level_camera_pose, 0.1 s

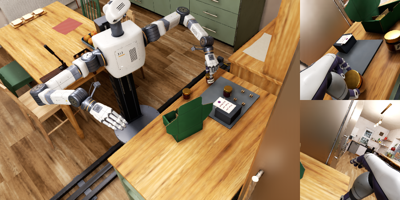R -257 936 712, 54 83 -15, 62 -51 -60, 96, tips 15 -12 123, 21 106 124, 4 106 125, -13 107 122, -28 104 102. L 262 1206 1262, -2 98 -22, -21 21 96, 33, tips 15 -13 125, 15 -78 126, 6 -43 71, -10 -40 63, -21 -39 57. Base. Camera 1288, -9 74 66, 99 12 0
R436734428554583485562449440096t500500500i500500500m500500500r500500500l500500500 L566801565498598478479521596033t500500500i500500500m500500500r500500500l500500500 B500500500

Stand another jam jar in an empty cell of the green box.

L563793560498598479473520594018t501484498i501515498m500500498r500500498l500500498
